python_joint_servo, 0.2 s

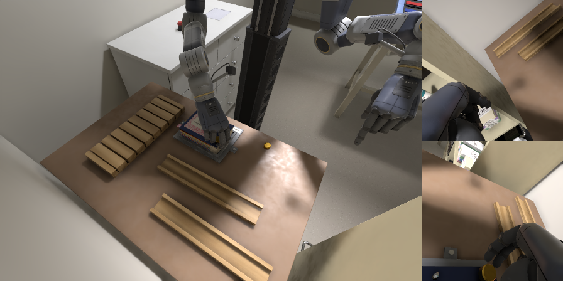R joints -29 22 -14 72 23 -58 -29, 420 153 71, 2 3 -100, 39 92 4, 27, tips 15 26 125, 24 68 125, 6 68 125, -10 40 64, -22 39 58. L joints -30 -29 97 114 58 -88 -42, 230 470 190, 0 -1 -100, -99 -11 0, 63, tips 15 7 124, 15 -99 126, 6 -44 74, -10 -40 66, -21 -39 59. Torso joints 752. Base. Camera 742 383 571, -48 -38 -79, -63 77 1
right.servo_j([-0.511, 0.384, -0.240, 1.252, 0.400, -1.004, -0.512])
right.gripper.move(0.027)
right.move_thumb(0.015, 0.026, 0.125)
right.move_index(0.024, 0.068, 0.125)
right.move_middle(0.006, 0.068, 0.125)
right.move_ring(-0.010, 0.040, 0.064)
right.move_little(-0.022, 0.039, 0.058)
left.servo_j([-0.531, -0.504, 1.694, 1.989, 1.015, -1.528, -0.734])
left.gripper.move(0.063)
left.move_thumb(0.015, 0.007, 0.124)
left.move_index(0.015, -0.099, 0.126)
left.move_middle(0.006, -0.044, 0.074)
left.move_ring(-0.010, -0.040, 0.066)
left.move_little(-0.021, -0.039, 0.059)
torso.move(0.752)
base.move(0.000, 0.000, 0.000)

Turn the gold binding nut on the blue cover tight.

right.servo_j([-0.430, 0.526, -0.275, 1.061, 0.721, -1.176, -1.045])
right.move_index(0.024, 0.067, 0.125)
right.move_middle(0.006, 0.067, 0.125)
right.move_ring(-0.010, 0.040, 0.066)
right.move_little(-0.022, 0.039, 0.059)
left.servo_j([-0.532, -0.505, 1.694, 1.989, 1.015, -1.527, -0.733])
left.move_thumb(0.015, 0.006, 0.124)
left.move_index(0.015, -0.100, 0.126)
left.move_ring(-0.010, -0.040, 0.065)
left.move_little(-0.022, -0.039, 0.059)
